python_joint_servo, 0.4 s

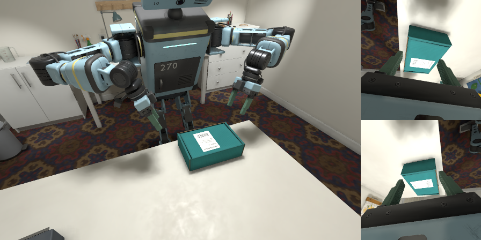R joints 109 65 -86 123 -89 68 -26, 445 -216 992, 19 37 -91, -98 12 -16, 80. L joints 115 49 -95 116 -87 63 -26, 468 137 978, 12 -38 -92, 99 0 13, 80. Torso joints 443. Base. Camera 954 -304 1391, -74 27 -62, 36 93 -2
right.servo_j([1.902, 1.126, -1.494, 2.155, -1.548, 1.180, -0.460])
right.gripper.move(0.080)
left.servo_j([2.007, 0.862, -1.660, 2.016, -1.512, 1.099, -0.462])
left.gripper.move(0.080)
torso.move(0.443)
base.move(0.000, 0.000, 0.000)

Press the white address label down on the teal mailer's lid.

right.servo_j([1.898, 1.126, -1.497, 2.151, -1.548, 1.178, -0.465])
left.servo_j([2.018, 1.067, -1.637, 2.058, -1.473, 1.115, -0.619])
torso.move(0.444)
